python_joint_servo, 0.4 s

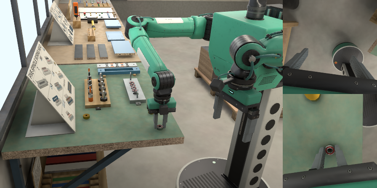R joints 93 11 -108 99 -90 72 12, 504 42 18, 0 0 -100, -97 24 0, 26. L joints -26 119 29 107 115 -83 29, 509 431 257, 0 0 -100, 0 -100 0, 110. Torso joints 621. Base. Camera 1015 911 675, -39 -80 -46, -91 42 4
right.servo_j([1.618, 0.195, -1.894, 1.732, -1.574, 1.256, 0.202])
right.gripper.move(0.026)
left.servo_j([-0.451, 2.081, 0.510, 1.872, 2.008, -1.441, 0.514])
left.gripper.move(0.110)
torso.move(0.621)
base.move(0.000, 0.000, 0.000)

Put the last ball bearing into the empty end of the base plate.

right.servo_j([1.655, 0.241, -1.872, 1.778, -1.547, 1.281, 0.194])
right.gripper.move(0.001)
left.servo_j([-0.451, 2.081, 0.511, 1.873, 2.008, -1.441, 0.515])
